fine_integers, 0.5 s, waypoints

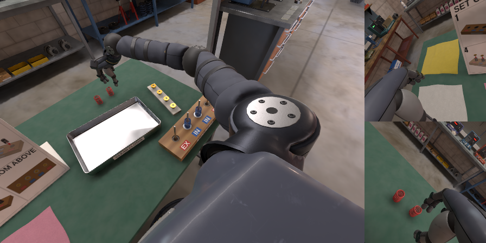R 723 -265 102, 0 0 -100, 97 26 0, 46, tips 15 17 124, 23 77 125, 6 78 125, -10 40 66, -21 39 60. L 370 560 241, 0 0 -100, -82 -57 0, 96, tips 15 12 123, 21 -106 124, 4 -106 125, -13 -107 122, -28 -104 102. Base. Head -50 55. Camera 97 -55 574, 37 -44 -82, -77 -64 0
72289,-26499,10175,-19078,-24890,-6,4590,1528,1654,12443,2344,7722,12504,638,7767,12536,-991,4012,6604,-2136,3925,5973,37003,55973,24125,27838,-14555,3,9600,1511,1200,12309,2107,-10568,12423,401,-10622,12529,-1251,-10687,12155,-2813,-10440,10220,0,0,0,-8719,9591

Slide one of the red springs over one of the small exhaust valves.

76556,-25053,7229,-19709,-24433,-57,4588,1533,1662,12444,2341,7727,12501,636,7773,12532,-993,4012,6581,-2109,3847,5892,36986,55986,24116,27829,-14553,8,9600,1511,1199,12309,2107,-10568,12423,401,-10622,12529,-1251,-10687,12156,-2813,-10440,10220,-1,-5,0,-8714,9590
